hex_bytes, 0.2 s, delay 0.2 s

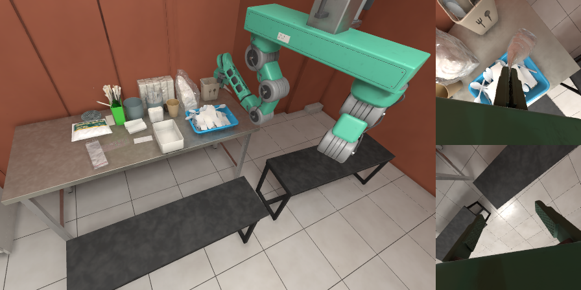R 832 640 975, 1 100 10, 100 0 -2, 104. L 93 748 1285, 2 92 39, 86 18 -48, 3. Base. Camera 988, 7 71 70, 100 -9 0

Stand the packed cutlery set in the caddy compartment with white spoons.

8008008008008008000008757207D87EE716999F99800800800
